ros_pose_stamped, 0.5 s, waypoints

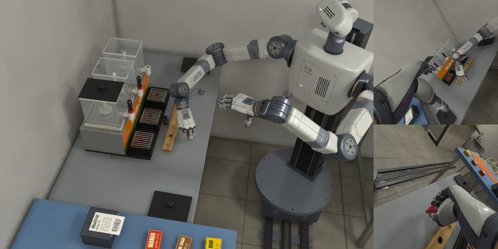R 499 -380 66, -1 0 -100, 48 87 -1, 18, tips 15 29 124, 23 61 125, 7 61 125, -10 43 56, -22 42 50. L 573 -88 458, 0 -36 -93, 0 93 -36, 96, tips 15 12 123, 21 -106 124, 4 -106 125, -13 -107 122, -28 -104 102. Base. Camera 1476 496 1527, -50 -46 -73, -68 73 1
right_pose: {position: {x: 0.4993, y: -0.3802, z: 0.0661}, orientation: {x: -0.250, y: -0.968, z: 0.003, w: 0.007}}
right_gripper: {position: 0.0175}
right_thumb: {thumb_x: 0.0151, thumb_y: 0.0286, thumb_z: 0.1240}
right_index: {index_x: 0.0233, index_y: 0.0613, index_z: 0.1250}
right_middle: {middle_x: 0.0067, middle_y: 0.0610, middle_z: 0.1249}
right_ring: {ring_x: -0.0099, ring_y: 0.0432, ring_z: 0.0557}
right_little: {little_x: -0.0217, little_y: 0.0421, little_z: 0.0504}
left_pose: {position: {x: 0.5732, y: -0.0878, z: 0.4580}, orientation: {x: 0.002, y: -0.983, z: 0.183, w: 0.000}}
left_gripper: {position: 0.0960}
left_thumb: {thumb_x: 0.0150, thumb_y: 0.0120, thumb_z: 0.1231}
left_index: {index_x: 0.0211, index_y: -0.1057, index_z: 0.1242}
left_middle: {middle_x: 0.0040, middle_y: -0.1062, middle_z: 0.1253}
left_ring: {ring_x: -0.0126, ring_y: -0.1069, ring_z: 0.1215}
left_little: {little_x: -0.0281, little_y: -0.1044, little_z: 0.1022}
base: {forward: 0.0000, left: 0.0000, turn_left: 0.000}

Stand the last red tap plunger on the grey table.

right_pose: {position: {x: 0.5049, y: -0.3593, z: 0.0630}, orientation: {x: -0.236, y: -0.972, z: 0.001, w: 0.004}}
right_gripper: {position: 0.0030}
right_thumb: {thumb_x: 0.0161, thumb_y: 0.0414, thumb_z: 0.1203}
right_index: {index_x: 0.0225, index_y: 0.0560, index_z: 0.1235}
right_middle: {middle_x: 0.0063, middle_y: 0.0549, middle_z: 0.1223}
right_ring: {ring_x: -0.0100, ring_y: 0.0435, ring_z: 0.0556}
right_little: {little_x: -0.0213, little_y: 0.0421, little_z: 0.0504}
left_pose: {position: {x: 0.5730, y: -0.0879, z: 0.4580}, orientation: {x: 0.002, y: -0.983, z: 0.183, w: 0.000}}
base: {forward: 0.0000, left: -0.0001, turn_left: 0.000}
